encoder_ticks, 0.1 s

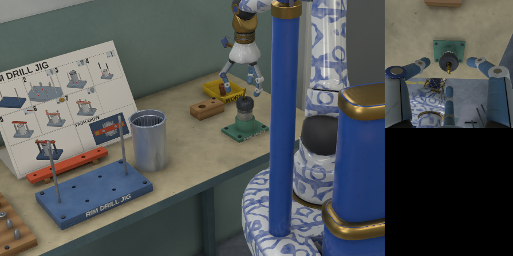R joints 30 23 49 103 -19 63 121, 486 70 154, 0 0 -100, -9 -100 0, 81, tips 0 -49 146, 42 23 147, -41 25 147. Torso joints 482. Base. Camera -1132 553 982, 85 -17 -50, -22 -98 -5
2387,2309,2605,3221,1828,2760,3429,81,0,-49,146,42,23,147,-41,25,147,482,0,0,2048

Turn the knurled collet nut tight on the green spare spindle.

2466,2197,2650,3249,1908,2757,3308,85,0,-51,146,43,24,146,-44,26,147,482,0,0,2048
